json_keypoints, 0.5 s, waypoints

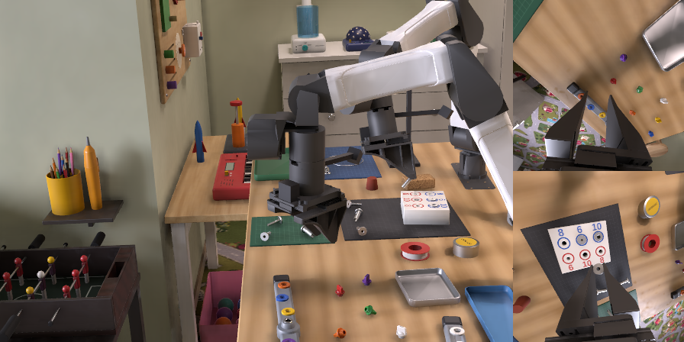R 241 -36 101, -14 28 -95, 1 96 28, 17. L 425 270 104, 3 -2 -100, -70 72 -4, 36. Camera 428 1352 580, 9 -94 -32, -100 -8 -5
{"right": {"points": [258.4, -68.8, 214.7, 241.2, -53.1, 95.6, 241.6, -18.0, 105.8]}, "left": {"points": [421.2, 272.8, 223.7, 405.6, 290.3, 102.8, 444.3, 250.5, 104.8]}}

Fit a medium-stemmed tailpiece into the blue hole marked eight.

{"right": {"points": [254.8, -122.6, 203.9, 200.0, -84.1, 103.5, 212.4, -61.2, 109.0]}, "left": {"points": [421.3, 272.7, 223.6, 405.6, 290.0, 102.7, 444.1, 250.5, 104.7]}}
